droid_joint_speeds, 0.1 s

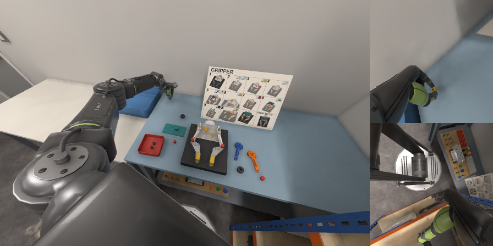R joints -63 8 -1 140 1 -80 -43, 1 -251 756, -43 -49 -76, 48 59 -65, 96, tips 15 -12 123, 21 106 124, 4 106 125, -13 107 122, -28 104 102. L joints 73 52 -89 45 87 -37 8, 625 518 880, 0 -1 -100, -98 -21 0, 2, tips 15 -35 124, 16 -60 125, 6 -44 63, -10 -42 56, -22 -42 51. Torso joints 459. Base. Head 33 49. Camera 85 45 1425, 55 36 -76, 55 -84 0

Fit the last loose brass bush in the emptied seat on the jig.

[0.00, 0.00, 0.00, 0.00, 0.00, 0.00, 0.00, 0.00, 0.000, 0.000, 0.000, 0.000, 0.000, 0.000, 0.000, 0.000, 0.000, 0.000, 0.000, 0.000, 0.000, 0.000, 0.000, 0.07, 0.07, 0.00, 0.11, -0.06, -0.07, 0.07, 1.00, 0.000, 0.000, 0.000, 0.000, 0.000, 0.000, 0.000, 0.000, 0.000, 0.000, 0.000, 0.000, 0.000, 0.000, 0.000, 0.000, 0.000, 0.000, 0.00, 0.00, 0.00]
